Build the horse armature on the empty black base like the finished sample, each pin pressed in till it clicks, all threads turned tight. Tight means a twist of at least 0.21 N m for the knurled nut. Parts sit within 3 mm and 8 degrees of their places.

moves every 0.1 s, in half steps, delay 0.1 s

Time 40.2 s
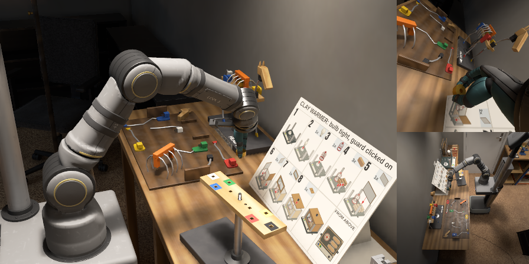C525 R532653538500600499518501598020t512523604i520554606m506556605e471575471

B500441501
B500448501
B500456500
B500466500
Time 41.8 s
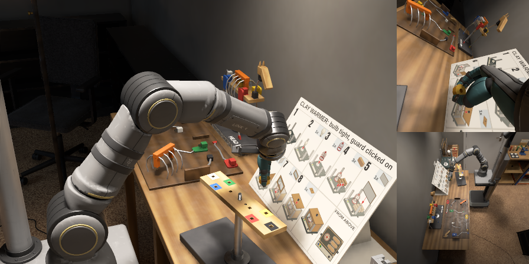C525 R542652503500600499518500598020t513523604i520554606m506556605e482573436

R464442412
R459434402
R458432398
R456432397
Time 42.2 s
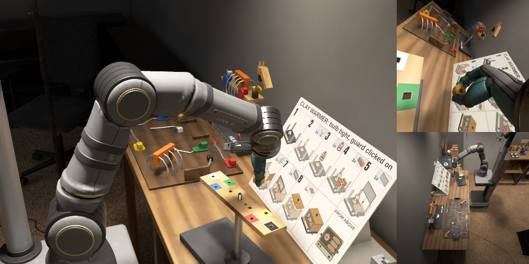C525 R537643489501600500518500598020t513523604i520554606m506555605e470566430

R458434398
R460440405
R465450413
R472470430
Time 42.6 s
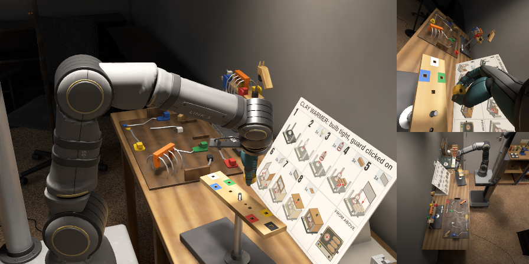C525 R529631471501600500518500598020t514523605i520554606m506555605e455562426

R479488448
R488504468
R494514481499500502500
R499516491
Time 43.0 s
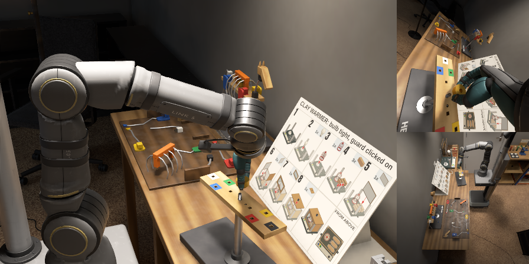C525 R525628461501600500518500598020t514523605i520554606m506555605e448562425

R501512496
hold
R502502501
hold
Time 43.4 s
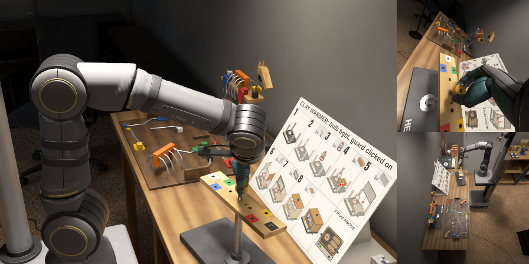C525 R525630460500600500518500598020t514523605i520554606m506555605e449562425

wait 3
R502500501t502526490m499488495
hold
hold
R502500501499500502500
R500500500501500504500
R499502502502500507500
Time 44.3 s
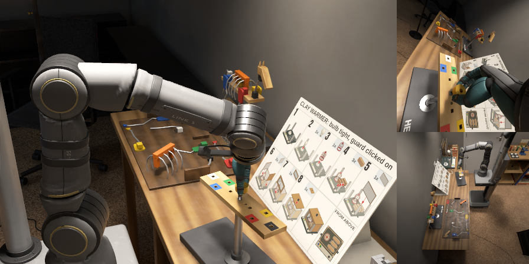C525 R525631461500600499518501598020t513523604i520554606m505555605e449562425

R498504499501500509500
R500506500
R500508500
R502512501
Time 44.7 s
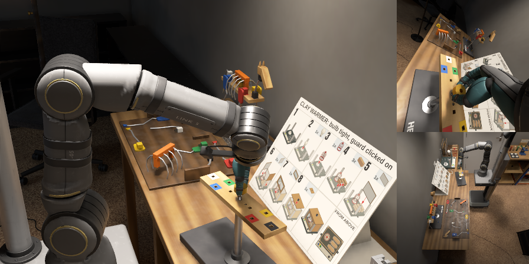C525 R524631461495600500518501598020t513523604i520554606m505555605e451562425

R500514500t501526490
R503514499
R503510499
hold
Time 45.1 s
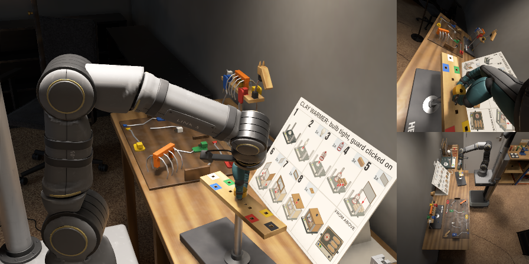C525 R524634461495600500518501598020t513523604i520554606m505555605e451562425

hold
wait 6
R504502499500504500500
R504502499498522499500e483498489
R504502499498546499500
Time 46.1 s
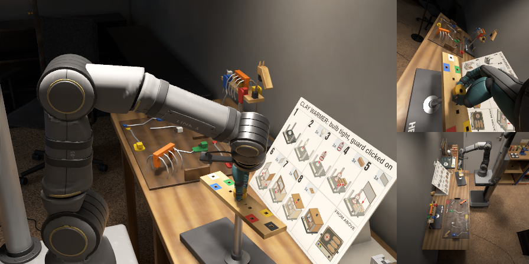C525 R524634461495600500519501598020t513523604i520554606m505555605e451562424

R503502499496580501500
R503502499494608500500
R503502499494624500500
R503500499494626498500
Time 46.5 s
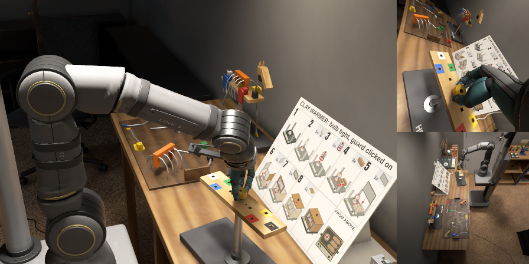C525 R524634461495600500555503584020t512522604i520554606m505555605e442562422

R503500497494626498500
R503500497494626498500e449518582
R503500497494628500500
R503500497492630499500
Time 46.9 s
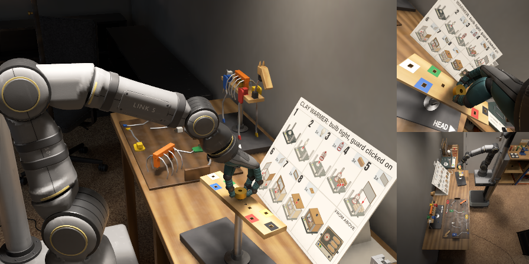C525 R524634461495600500597505523020t511523604i520554606m505556605e430564429

R503500497492630499500e510530612
R501498496492632499500
R501498498494632498500
R501498498494632500500e562548612
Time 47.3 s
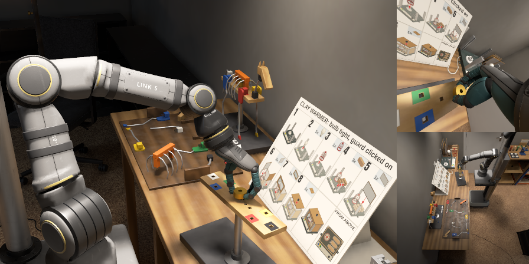C525 R524634461495600500585504448020t511523604i520554606m505556605e430569448

R501498498496630501500
R499500497496630501500
R499500497496630501500e600558570
R498498499496630501500
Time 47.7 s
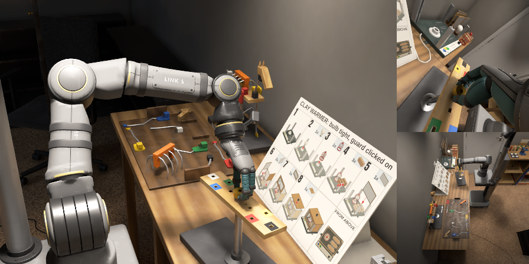C525 R524635461496600500523501403020t511523604i520554606m505556605e442578467

R498498499496630501500
R498498499496628501500e603544514
R498500499495612502500e591502473
R500500500497590501500e573458433
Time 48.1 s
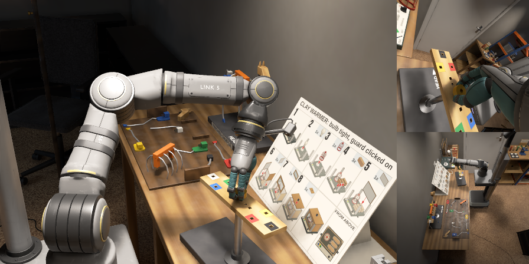C525 R524635461496600500447498415020t511523604i520554606m505556605e460588474

R499498502498556499500t505526490i498485494e546450432
R499496502
hold
hold
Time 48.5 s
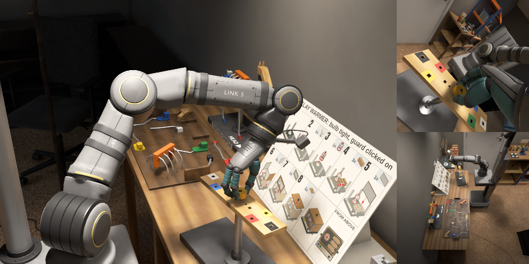C525 R524635460496600499417496444019t511523604i521554606m505556605e470582465

hold
Rt502516495i498491497m500492497
Rt500503500i500498500m500498500
Rt500499500i500501500m500501500
R500498500t500499500i500501500m500501500
Rt500498499i499501499m500502499
Rt500498499i499502499m500502499
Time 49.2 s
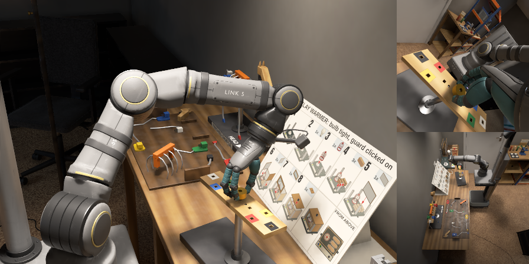C525 R524635461496600499417496445024t512521605i522557606m505558606e470582465

Rt500493500i499508500m500507500
Ri499509499m500506500
Rt501496501i499506500m500503500
Ri500501500
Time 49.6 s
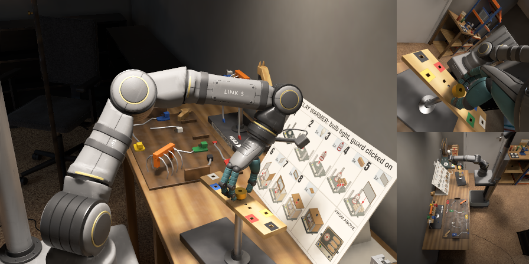C525 R524635461496600500417496444037t512515604i520564605m505564605e470582465

R501500498502492501500
R501500498502472501500
R501500498502446501500i500499500
R501498498504414501500e453468487
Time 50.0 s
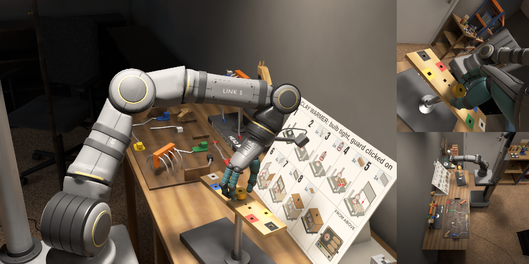C525 R524635461496600500422497437037t513515605i520564605m505564605e469581465

R501498498504390499500
R501498498506376500500e429442449
R500500500504372499500
R500500500504372499500e442436396
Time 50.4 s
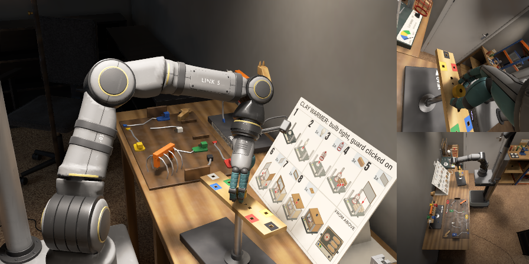C525 R524635461495600500476499403037t513515605i520564605m505564605e459575461

R503498499504374499500
R503500499506374500500
R503500497506374502500e523468302
R503502499506374502500
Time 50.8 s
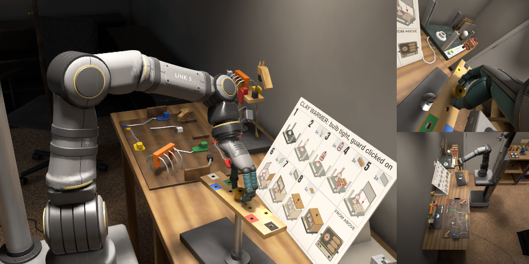C525 R524635461495600500559503419037t513515605i520564605m505564605e453562431

R504500499506374500500e544524297
R504498499507374498500
R503498499507374498500
R503498499507374498500
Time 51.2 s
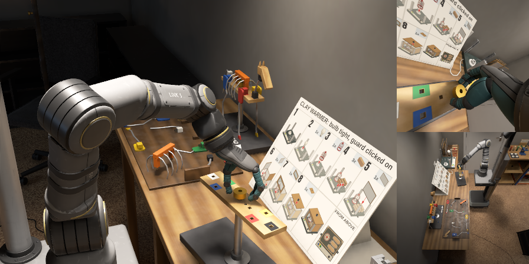C525 R524635461495600499597505474037t513515605i520564605m505564605e459566405

R503498499506374500500
R503500499506374500500
R503500497506374500500
R503502497506374500500
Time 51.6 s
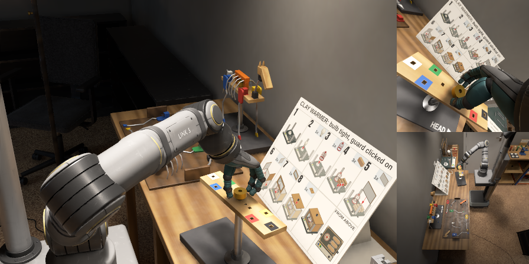C525 R524634461495600500587504549037t513515605i520564605m505564605e465582380

R503502499504372499500
R502502501504372499500
R502502501504372499500e597606520
R502502501506372502500
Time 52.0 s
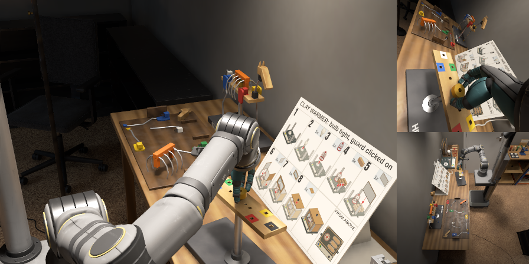C525 R524634461496600500529502596037t513515605i520564605m505564605e479605371

R502502501506372502500
R500500500506372500500e588540579
R500500500504372499500
R500502500504372499500e562484588
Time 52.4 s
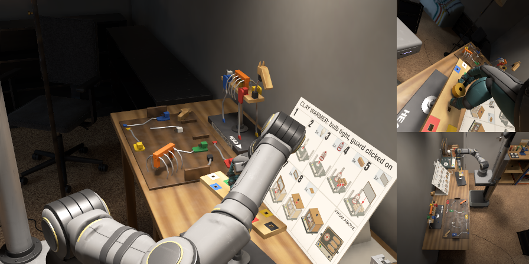C525 R524634461495600500454498589037t513515605i520564605m505564605e495617380

R499500502504372499500e544440590
R499498502506372500500e526416588
R500496500506380500500e509404586
R502498501504400499500e490394579
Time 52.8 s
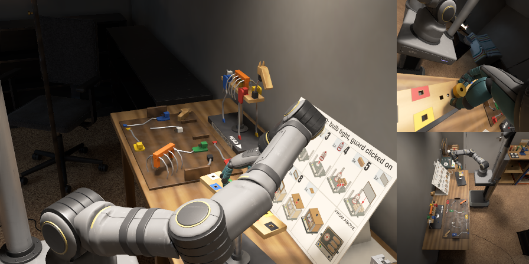C525 R524635461495600500405495531037t513515605i520564605m505564605e504611396

R500498500503428499500e474398565
R501498498503460499500e474426542
R501498498
hold
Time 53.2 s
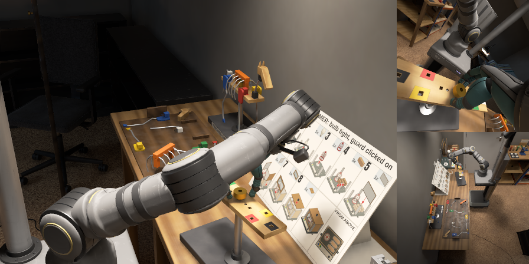C525 R524635461495600500401495490037t513515605i520564605m505564605e501595408

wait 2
Rt500503500i500498500m500498500
Rt500506500i500494500m500495500
Rm500495500
Rt500506500i500494500m500495500
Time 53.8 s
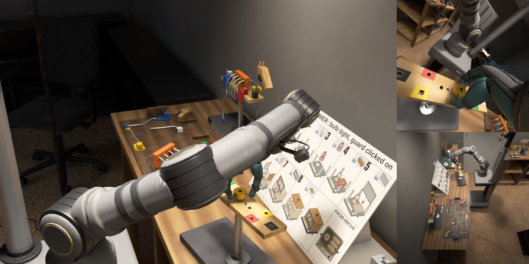C525 R524635461495600500401495490032t513517605i520562605m505562605e501593408

Rt500505500i500495500m500495500
Rt500510497i499495498m500496498
Rt503528488i498486495m499488494
Rt506541476i497478491m499481490
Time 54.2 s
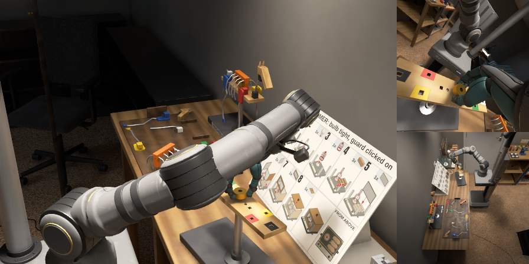C525 R524635461495600500401495490023t513522605i520557606m505558605e501593408

R500498500500502500500t506541476i497477491m499480490
R498498499498518499500
R499498497498540499500t506537479i494479492m500482492
R499498496496572499500t507532483i493483493m502486494
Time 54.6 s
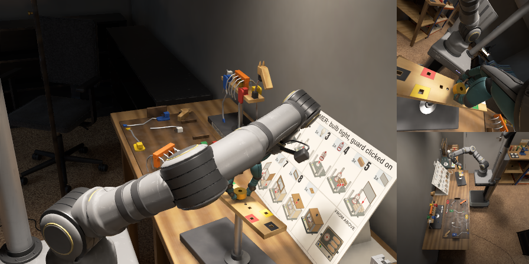C525 R524635461495600500400495492017t511526604i524556605m503555604e501593408

R499498497496600501500t508526488i495486495m502490496
R499498497496618501500t507519493i498489497m501493498
R499498497496626501500t505512496i498493498m500497499
R499498497496628501500t504510497i498494498m500498499
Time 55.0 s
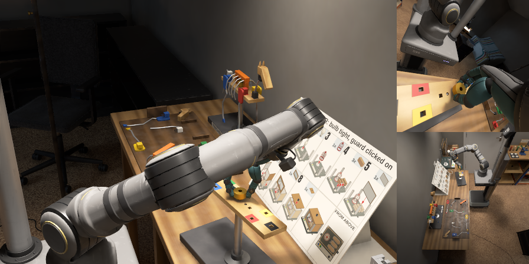C525 R524635461496600500414496551019t512524604i521557605m505555604e490586397

R498496499496630501500i498493498
R498496499496630501500t504515495i498490497m501496498
R498496499494628500500t505525490i498485496m500491497
R499496502494628500500t506537481i497479492m500485493
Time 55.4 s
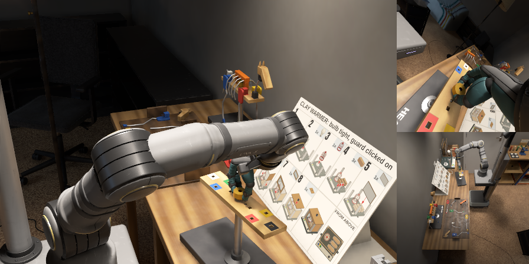C525 R524635461495600500466499594021t512523604i520557605m505556604e475577392

R499496502494628500500t507537480
R499496502496630499500i497478492m500485494
R499498502496628499500t506535483i498480493m499487495e396474547
R499498502496616499500t506531486i499482494m499489496
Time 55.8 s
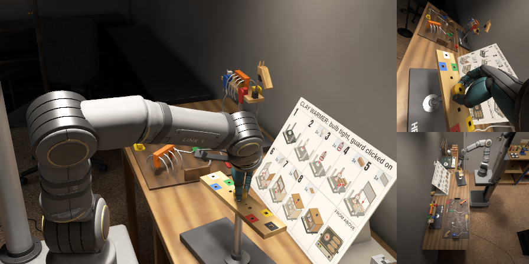C525 R524635460495600499541503591019t512524604i519556605m505554604e453567399

R499498504496602501500t505526489i499486495m499492497e451490531
R501498503496592501500t504519494i498489497m501495499
R501498504496592501500t504514496i498492498m501498500
R503496503496598499500t504510497i498494498m501499500
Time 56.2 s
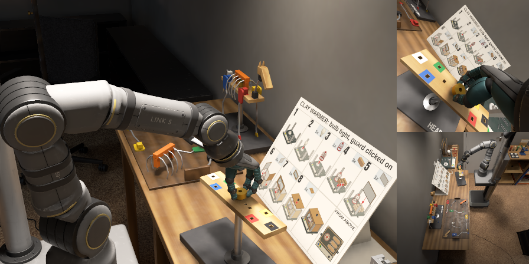C525 R524635460494600500588505548019t512523604i520556605m505554604e442565405

R503496503494608498500t504508498i499495499m501500500
R503496503494618498500e549488552
R503498503492624497500t504514496i499493498m500497499e552486578
R503498503492628497500t505522493i499488497m499493498e549488605
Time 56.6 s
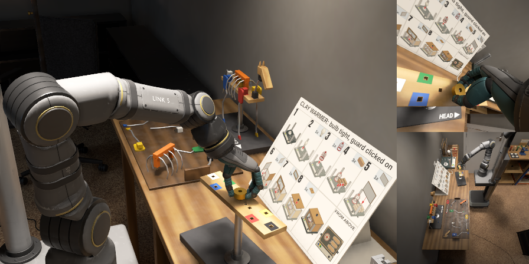C525 R524635460494600500599506487022t512522604i520556605m506556605e447563408

R503498503492628499500t505527489i498486495m499490496
R504496501492628497500t506528489
R504496501492628497500t506526491i498487496m500492497e501524673
R504496501492628497500t506525491
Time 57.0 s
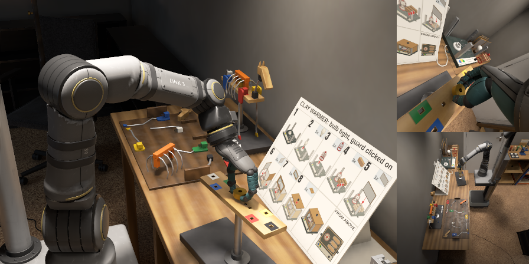C525 R524635460494600500562504422020t512523604i520555605m505554605e453562429

R504494501494628500500t506524491i499488496m500493497e527556648
R504496499494628500500t505519494i499490497m500495498
R504496499494628500500t505515496i498492498m500496499e567562584
R504496499494628500500t505512497i498493498m500497499
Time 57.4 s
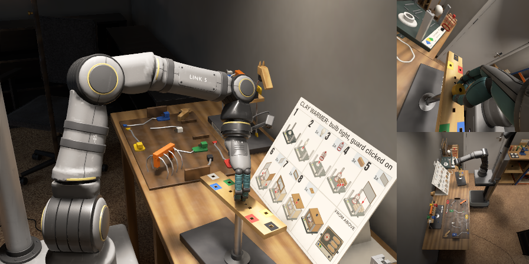C525 R524635461495600500490500400020t512523604i521556605m506555605e457570455

R505496498496618501500t505510498i499494499m499498499
R503498497496598501500t504508498e555536518
R503496497496570501500t504510498i499493498
R501496496497538501500t504510497i499492497m500496498
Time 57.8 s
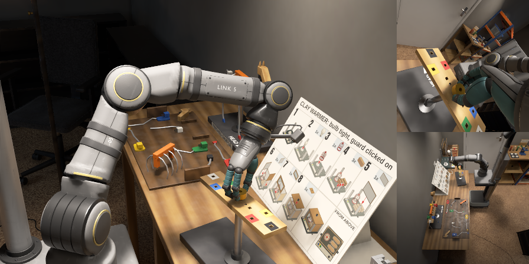C525 R524635461496600500428497431021t513523604i520557606m505556605e468579463

R501496496500516500500t504513496i498490497m500495498
Rt504516495i498489497m500494498
Rt504522492i498486496m500492497
Rt505526490i498484495m500490496
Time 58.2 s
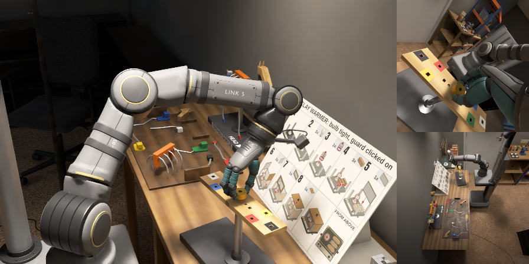C525 R524635461495600500417496444021t513523604i520557605m505556605e470581463

Rt503515496i499491498m500494498
Rt500501500i500499500m500499500
Rt500499500i500501500m500501500
Rt500498500i500502500m500502500
Rt501498500i500502500m500503500
Rt501498500i500503500m500503500
R501500498t501494500i500505500m500506500
